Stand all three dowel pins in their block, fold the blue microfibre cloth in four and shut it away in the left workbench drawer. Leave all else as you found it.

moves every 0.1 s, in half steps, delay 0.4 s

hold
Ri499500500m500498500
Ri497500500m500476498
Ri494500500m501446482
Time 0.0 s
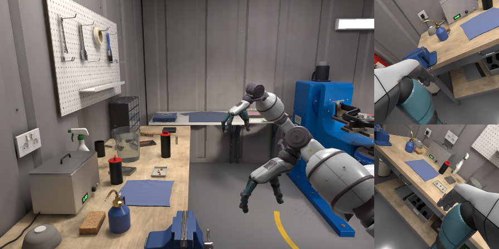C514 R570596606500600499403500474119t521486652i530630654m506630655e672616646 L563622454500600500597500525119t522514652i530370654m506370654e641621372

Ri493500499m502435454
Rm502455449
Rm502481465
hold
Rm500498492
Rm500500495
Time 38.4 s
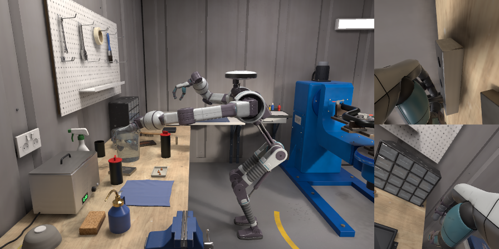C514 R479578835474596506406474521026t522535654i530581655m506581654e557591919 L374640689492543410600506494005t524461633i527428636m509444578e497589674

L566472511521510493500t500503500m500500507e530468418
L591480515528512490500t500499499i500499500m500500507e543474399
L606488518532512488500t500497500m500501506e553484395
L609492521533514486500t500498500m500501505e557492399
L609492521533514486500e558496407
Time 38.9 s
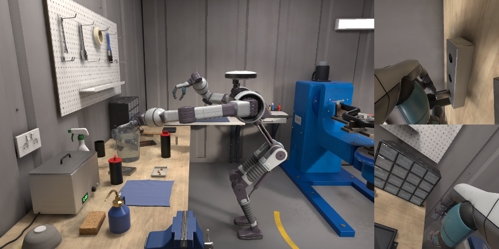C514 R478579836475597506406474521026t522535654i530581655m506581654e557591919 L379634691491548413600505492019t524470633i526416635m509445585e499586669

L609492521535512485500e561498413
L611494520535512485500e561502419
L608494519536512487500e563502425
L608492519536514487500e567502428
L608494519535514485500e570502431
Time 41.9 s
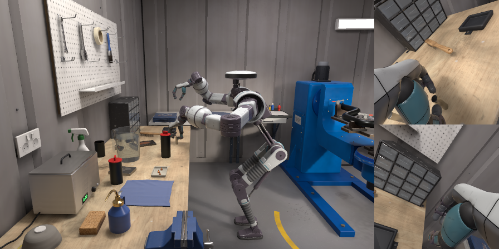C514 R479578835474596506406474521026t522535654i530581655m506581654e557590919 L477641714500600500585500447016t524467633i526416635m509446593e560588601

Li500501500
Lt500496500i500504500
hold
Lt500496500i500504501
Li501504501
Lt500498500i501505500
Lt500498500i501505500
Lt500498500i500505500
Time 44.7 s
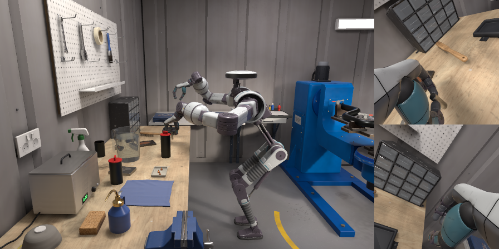C514 R479578835474596506406474521026t522535654i530581655m506581654e557590919 L466633714499600504590502457002t524459633i528429635m509445579e554586604

L390492497509466505500e446508541
L390492497509468505500e444506546
L391490499509468505500e442506551
L391490499509466505500e439504557
L391490499511466504500e442504558
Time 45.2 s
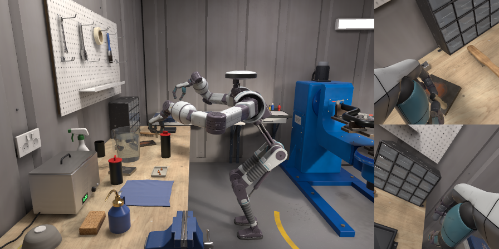C514 R479578835474596506406474521026t522535654i530581655m506581654e557590918 L437630714497599512599505485002t524459633i528429635m509444579e539587614

L391490499509466505500e442502562
L393490498509468505500e442498567
L397490499509470505500
L406490499506472504500
L419494498504474505500
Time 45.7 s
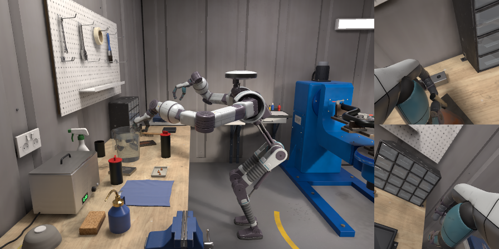C514 R479578835474596506406474521026t522535654i530581655m506581654e557590918 L405627714490598520598506518002t524459633i528429635m509444579e521588631

L435504500504478505500
L452518499503484503500
L471526499e488506523
L488528498499496503500e498504505
Le500506500
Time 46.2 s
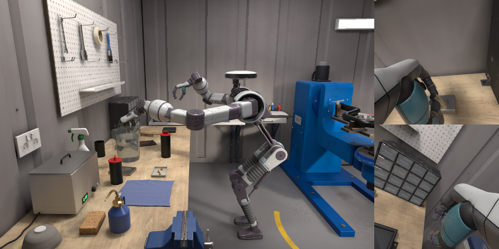C514 R479578835475596506406474521026t522535654i530581655m506581654e557590918 L382625714484596523592505540002t524459633i528429635m509444579e510588645

L502506499
L500498500
hold
hold
hold
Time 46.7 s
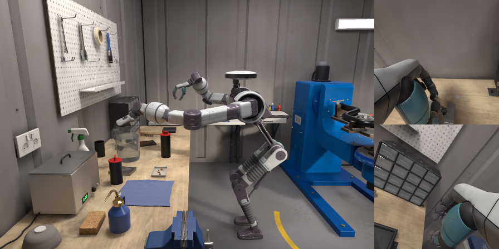C514 R479579835475597506406474521026t522535654i530581655m506581654e557591918 L375631714482596523588505547002t524459633i528429635m509444579e507590651

L500502500
L502506499503500501500
L502510499
L502512499503502501500
L500512500
L501512497
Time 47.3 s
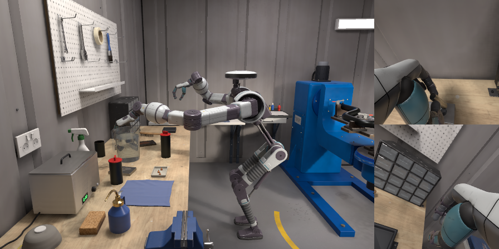C514 R479578835474596506406474521026t522535654i530581655m506581654e557590919 L375631714481595523588506547002t524459633i528429635m509444579e507590651

L502510499502502499500
L501510497
L502510495
L503508492t503491497
L505504491
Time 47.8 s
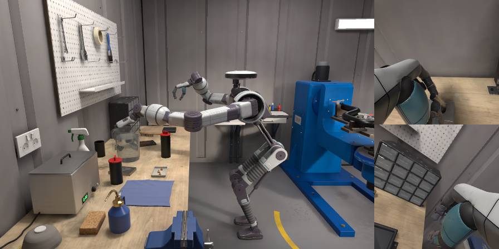C514 R479578835474596506406474521026t522535654i530581655m506581654e557590919 L376634714481595525589505546002t524459633i528429635m509444579e508593650

L504502494497500499500
L503502497495500498500
L499502503489498494500
L497502508480498489500
L493500514475498487500e471470549
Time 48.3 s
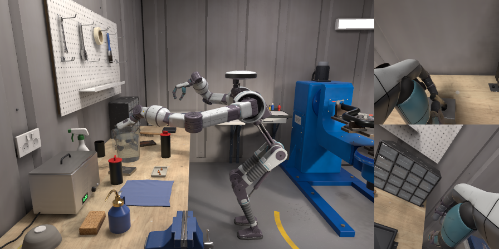C514 R479578835474596506406474521026t522535654i530581655m506581654e557590919 L376636713482595526589505545002t525459633i528429635m509444579e509594649

L493500514475498487500
L495502513477500488500
L496504511483500492500
L497508508489500494500
L497510503
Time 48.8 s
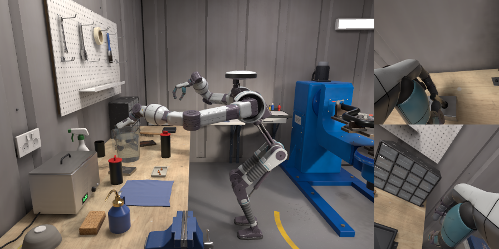C514 R479578835474596506406474521026t522535654i530581655m506581654e557590918 L376637713488598514589505546002t525459633i528429635m509444579e505590655

L499510503497500499500
L500510500
L501512502
L500510500
L500506500
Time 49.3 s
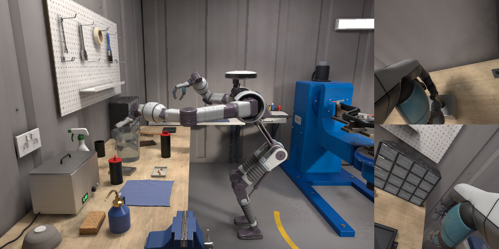C514 R479578835474596506406474521026t522535654i530581655m506581654e557590918 L375639715495600500589505545002t525459633i528429635m509444579e501588664

L500502500
hold
hold
Lt501495498i500505498
L500500500t500500499i500501500
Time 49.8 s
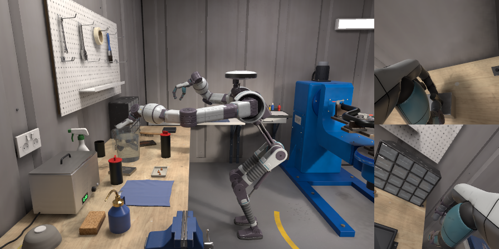C514 R479578835474596506406474521026t522535654i530581655m506581654e557590919 L375642715495600500589505545002t525459633i528429635m509444579e501589664

L500498500t500501500i500499500
L500496500
L500496500t500501500i500499499
L500492500
L500480500t501505500i500495499m500500501
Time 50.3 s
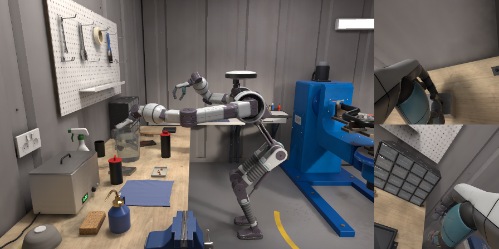C514 R479578835474596506406474521026t522535654i530581655m506581654e557590919 L375641715495600500589505545004t525461633i527428636m509444579e501589664

L506468498500502500500t500509500i499488500m500501506
L528466490500510500500t499507501i498490500m500500507e519478457
L557472480499520498500t499502500m500500507e537484423
L580480468499528498500t499498500i499499500m500500507e554496398
L592490465499534498500m500501506e564502392
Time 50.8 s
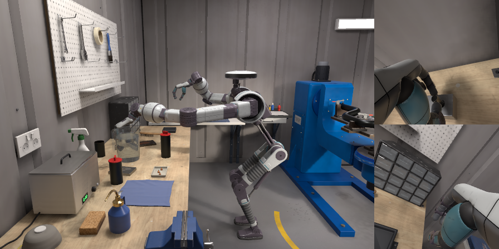C514 R479578835474596506406474521026t522535654i530581655m506581654e557590919 L376638715494600500589505545013t525466633i527421635m509444581e501588664

L595494463501536497500t500499500m500501504e572504393
L596496465500536496500e572502404
L598496464500538496500m500500501e576500409
L598494464500538496500e580496413
L597494463500536496500e580500422
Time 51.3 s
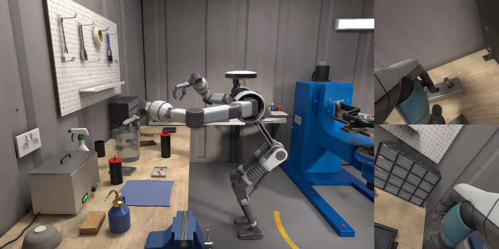C514 R479578835474596506406474521026t522535654i530581655m506581654e557591919 L393633709494600499597506524017t524467633i525416635m509445591e510586645

L598492464502536495500e580494428
L598494464502538495500
L598496464500538496500
L592494467500536496500
L589496468500534496500
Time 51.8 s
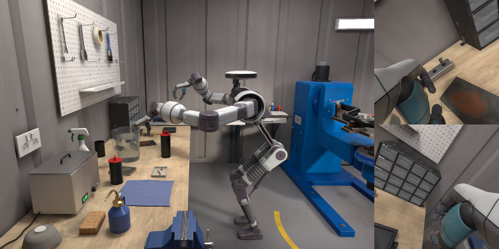C514 R479578835474596506406474521026t522535654i530581655m506581654e557590919 L418631699496600500600504492016t524467633i525416635m509445593e530586621

L579494470500530496500
L570496474500526496500e564490466
L557504480500522496500e549490477
L545514483500518496500
L526522489
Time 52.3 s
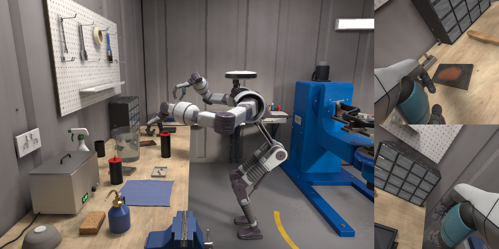C514 R479578835474596506406474521026t522535654i530581655m506581654e557591919 L442630690497600500592502461016t524467633i525416635m509445593e552585605

L513528494501504497500
L504518498
L500506500
hold
hold
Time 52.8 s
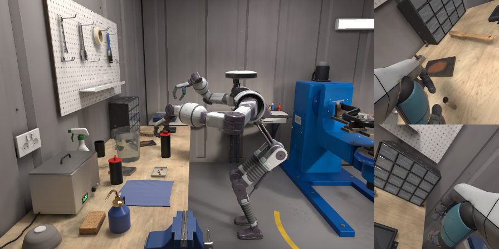C514 R479578835475596506406474521026t522535654i530581655m506581654e557590919 L454632686499600499585500448016t524467633i525416635m509445593e564584599

L501512508
L501526517
L501534517
L500532511
L502526504
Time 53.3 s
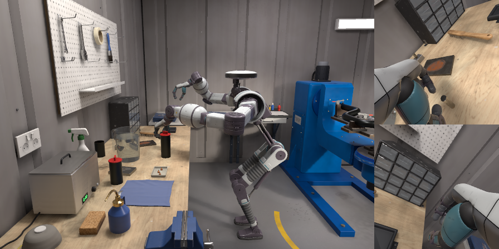C514 R479578835474596506406474521026t522535654i530581655m506581654e557590919 L454634686500600500585500447016t524467633i525416635m509445593e564585599

L501520502
L500512500
hold
hold
hold
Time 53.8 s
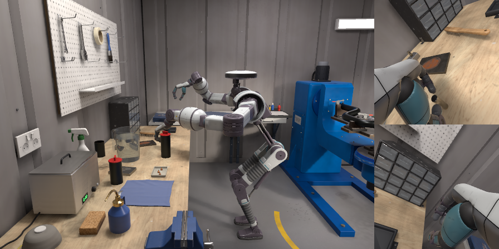C514 R479578835474596506406474521026t522535654i530581655m506581654e557590919 L454642689500600500585500447016t524467633i525416635m509445593e563587600

Lt500497500i500503500
Lt500496500i501504500
Lt500496500i501504500
Li501504500
Li500504501
Lt500498500i500504501
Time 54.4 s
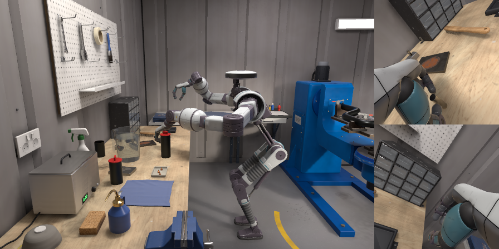C514 R479578835474596506406474521026t522535654i530581655m506581654e557590919 L454643689500600500585500447014t524466633i526418635m509445593e563587600

Lt500498500i500505500
Lt500497500i501505500
Lt500496500i501505500
Lt500501500i500501500
Lt500498498i500503498m500500499
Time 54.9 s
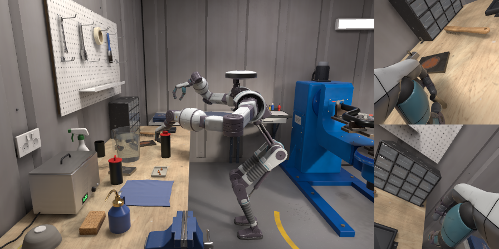C514 R479578835474596506406474521026t522535654i530581655m506581654e557590919 L454643689500600500585500447007t524462633i526424636m509445593e563587600

Lt501494496i501506496m500501496
Lt501490495i502508495
Lt501491497m500500496
Lt501491497i501509496m500500496
Lm500500496
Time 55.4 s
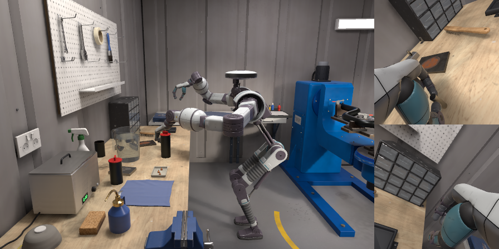C514 R479578835474596506406474521026t522535654i530581655m506581654e557590919 L454643689500600500585500447004t524461633i527428635m509445592e563587600

Lm500500496
Lm500500496
hold
L500488500m500500497
L500470500
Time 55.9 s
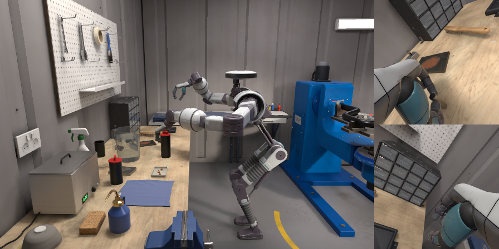C514 R479578835474596506406474521026t522535654i530581655m506581654e557590919 L454643689500600500585500447001t524459632i527429635m509446585e563587600

L487456501500498500500m500499498
L466454506497494499500e465488515
L438464512494488501500e440490528
L416476517491484504500e425494539
L404486520489482505500e418498546
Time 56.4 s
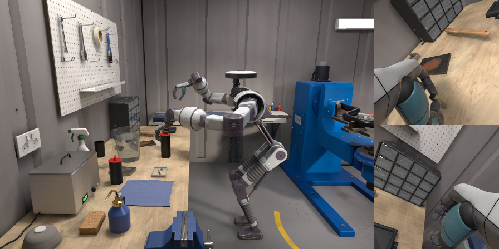C514 R479578835474596506406474521026t522535654i530581655m506581654e557590919 L454639689499600500585500447001t524459632i527429635m509446580e563587600

L399488519490482507500e417494551
L399488519490482507500e419494554
L399486517490480507500e422492557
L399488519490480507500
L399488519488480507500
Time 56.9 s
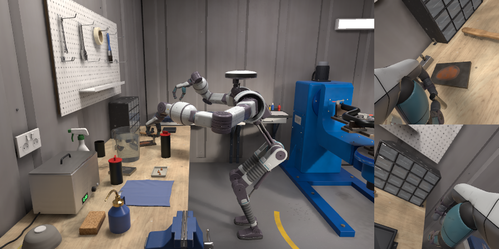C514 R479579835475596506406474521026t522535654i530581655m506581654e557590919 L435632692498600494591499458002t524459632i527429635m509445579e548585607

L398488520488480507500
L399488519488480507500e430486576
L401488519489482509500
L405488517489482509500
L413490516490484507500
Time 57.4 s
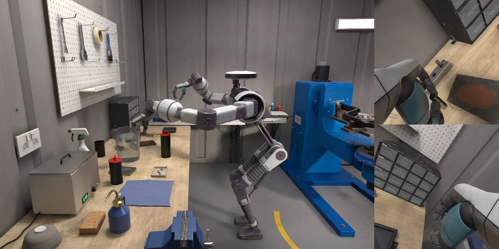C514 R479578835474596506406474521026t522535654i530581655m506581654e557591918 L408628697496599485597500475002t524459632i527429635m509445579e527583624

L421490514492486506500e449488579
L436498512492488506500e461490567
L452512510493490505500
L469526505495494504500
L485530500
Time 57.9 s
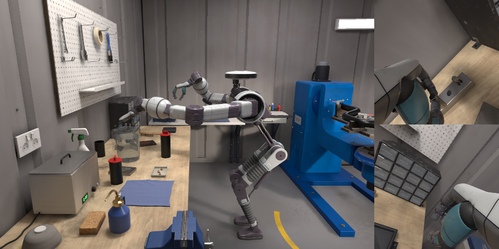C514 R479578835475596506406474521026t522535654i530581655m506581654e557591918 L382625702495597476600503492002t524459632i527429635m509445579e507580649

L496524500
hold
hold
hold
hold
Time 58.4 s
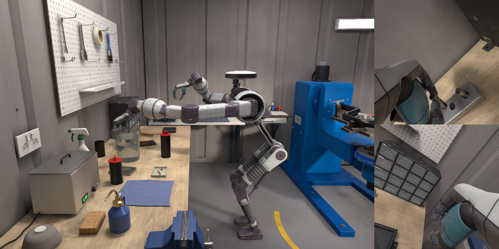C514 R479579835475596506406474521026t522535654i530581655m506581654e557591918 L375630703495596473600505496002t524459632i527429635m509445579e503582658

L500504500
L500508500
L500510500499498503500
L500510500
L500512500498498501500
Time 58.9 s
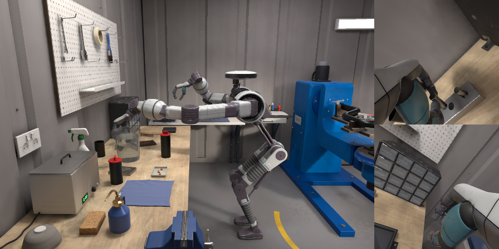C514 R479578835474596506406474521026t522535654i530581655m506581654e557590919 L375631703494596472600505496002t524459632i527429635m509445579e503582657

L498512501
L500510504
L501508506
L501506506
L499504509
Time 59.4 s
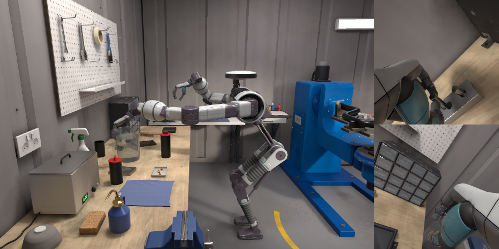C514 R479578835474596506406474521026t522535654i530581655m506581654e557591919 L375634703493596471600506498002t524459632i527429635m509445579e503584657

L499502509503500501500
L500502504506500499500
L501502497513500499500
L501504491522500499500e512506477
L501506487527502502500
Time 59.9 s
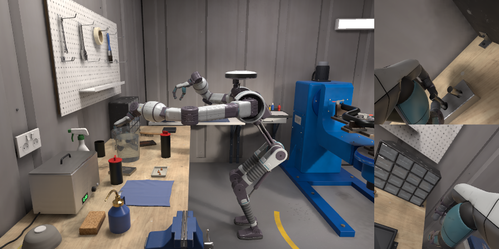C514 R479578835474596506406474521026t522535654i530581655m506581654e557590918 L374636705493596472600506497002t524459632i527429635m509445579e503585659

L500506485527502502500
L500506485524502500500
L500506489520500500500
L501508491513500501500
L500510496509500501500
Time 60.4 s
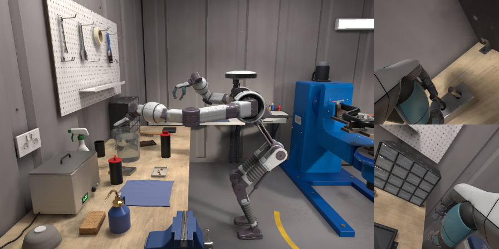C514 R479578835474596506406474521026t522535654i530581655m506581654e557590919 L375637704493599487600506498002t524459632i527429635m509445579e505586655

L499510498
L500512500502500499500
L500512500
L500512500
L500510500
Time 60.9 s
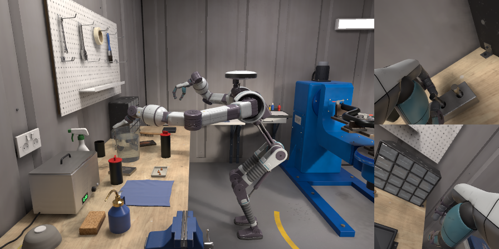C514 R479578835474596506406474521026t522535654i530581655m506581654e557590919 L374639702493600500600507498002t524459632i527429635m509445579e508590650

hold
hold
L500502500t501495499i501505498
Lt500499500i500501500
L500500500t500501500i500499500
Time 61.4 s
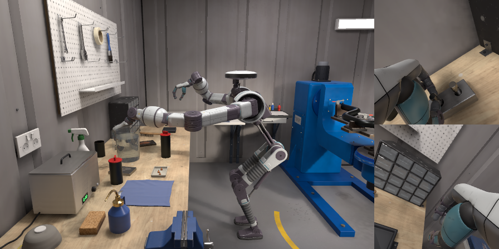C514 R479578835474596506406474521026t522535654i530581655m506581654e557590919 L374642702494600501600506498002t524459632i527429635m509445579e508592650

L500498500
L500496500t500501500i500499500
L500492500t500501500
L500480500t500505500i499496499
L502466499t501509501i499489499m500501506
L511446500m500500507e504470489
L523434499t500503500i499495500m500500507e510464478
L546428500500498500500t500499500m499500507e521466463
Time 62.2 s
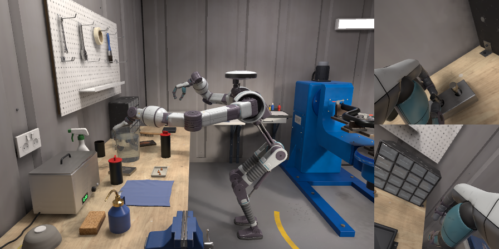C514 R479578835474596506406474521026t522535654i530581655m506581654e557591919 L374640702494600501600506498006t524462633i527426635m509445579e508592650

L569436499500496500500i500500501m499501506e534474446
L582436498500494500500m500500504
L588442497499494498500t500499500
L587442500499494498500m500500501
L587444500499494498500e542474451
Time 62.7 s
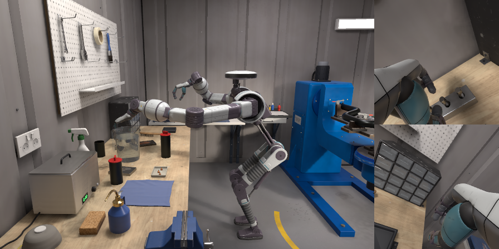C514 R479578836475597506406474521026t522535654i530581655m506581654e557591919 L381625702493600501600507499017t524468633i526417635m508446590e510585645

L587444500501494497500e543472453
L586440498501496497500
L586442498499496498500
L586440498499494498500
L585444500499494498500e535478470
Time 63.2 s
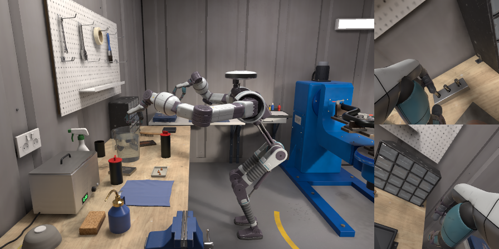C514 R479578835474596506406474521026t522535654i530581655m506581654e557591919 L404610701492600500600508505016t524467633i526416636m508446593e521580630

L581446500501496497500e534474472
L574450501501496497500e531476476
L566458498499496498500
L556462500499496498500
L548470499
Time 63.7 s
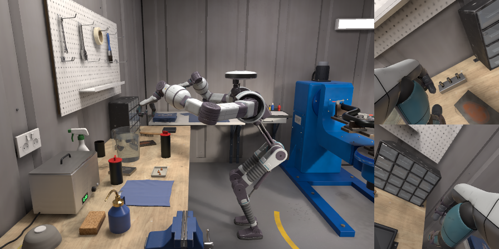C514 R479578835474596506406474521026t522535654i530581655m506581654e557591918 L426595701491600499599509509016t524467633i526416636m508446593e531574620

L538474501499498498500
L529478501499498498500
L517488499
hold
hold
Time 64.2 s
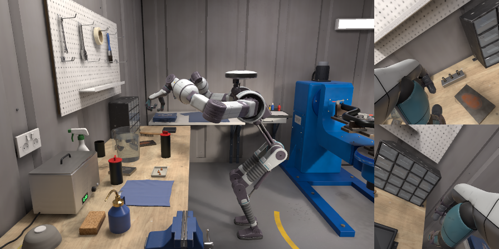C514 R479579835475597506406474521026t522535654i530581655m506581654e558590919 L442585700491600499599509513016t524467633i526416636m508446593e538570615

hold
hold
hold
Lt500503504i499495506m500500505
Lt500515515i499481516m499496524
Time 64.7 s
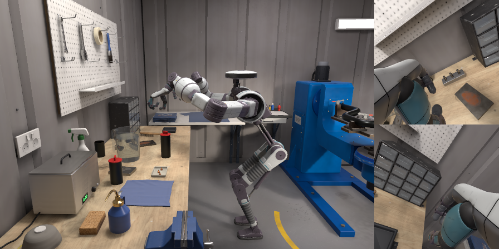C514 R479578835474596506406474521026t522535654i530581655m506581654e557590919 L445583700491600499599509513016t524467633i526416636m508446593e539569614

Lt501531519i501465518m498471550
Lt501539512i503467510m498442551
Lt499530503i506477501m499432532
Lt496515499
Lm500479500
hold
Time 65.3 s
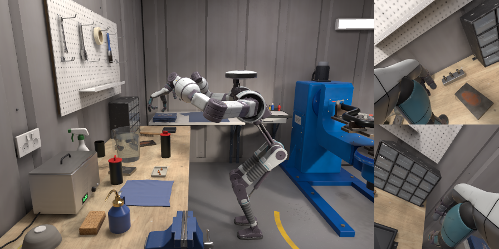C514 R479578835474596506406474521026t522535654i530581655m506581654e557590919 L445583700492600499599509513063t525491652i525385655m507430635e539569614

hold
Li500498499m500499500 B500501500
B500503500
B499505500
B499506500
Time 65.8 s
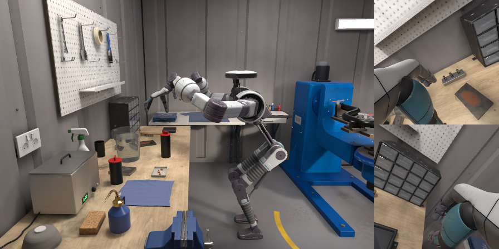C514 R479578835474596506406474521026t522535654i530581655m506581654e557590919 L445583700492600499599509513119t521513652i530372654m506370654e539569614

B498508500
B498511500
B498513500
B498514500
B497516500
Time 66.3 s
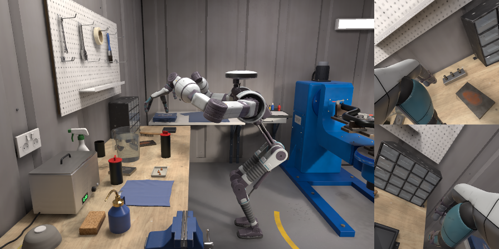C514 R479578833474596506406474521026t522535654i530581655m506581654e558590917 L445583698492600499599509513119t521513652i530375655m506370654e539569613

B497518500
B496520500
B496521500
B496523500
B496525500
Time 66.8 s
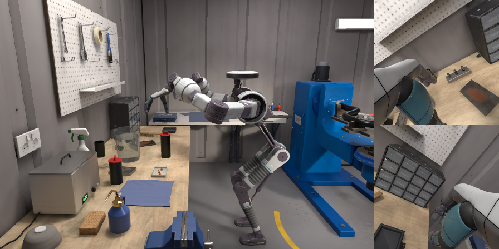C514 R480579826475597506406474521026t522535654i530581655m506581654e559590910 L446583691492600499599509513119t521513652i530375655m506370654e540569606

B496527500
B495528500
B495529501
B494531501
B494532500
